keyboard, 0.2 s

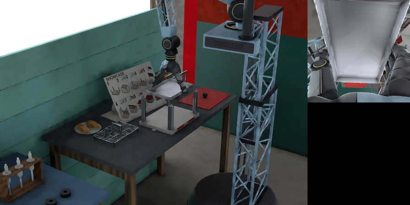R 100 1057 2625, 0 100 0, -82 0 58, 152, tips 0 -98 173, 30 97 174, 0 97 174, -30 97 174. Base. Camera 1275, 0 40 92, 100 0 0

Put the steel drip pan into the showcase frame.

> d1 f28 w1
